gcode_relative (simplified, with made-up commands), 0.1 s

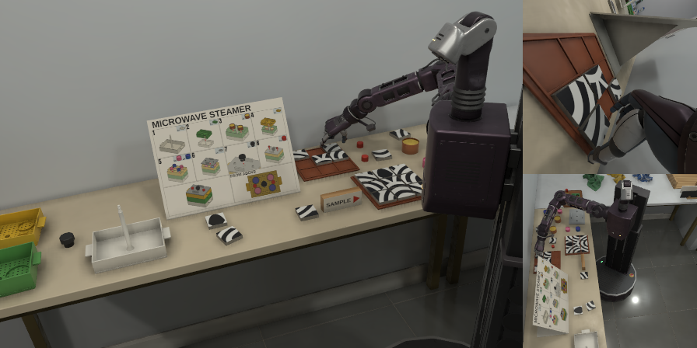R 449 -475 39, 24 -36 -90, 83 56 0, 48, tips 13 -2 105, 12 80 105, 5 36 62, -8 34 55, -18 33 50. Base. Camera 99 1070 853, 33 -80 -50, -94 -33 -8

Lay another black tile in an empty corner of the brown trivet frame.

G91 G1 X-16.5 Y-13.6 Z5.8 A-0.3 B-0.4 C1.2 S48.0
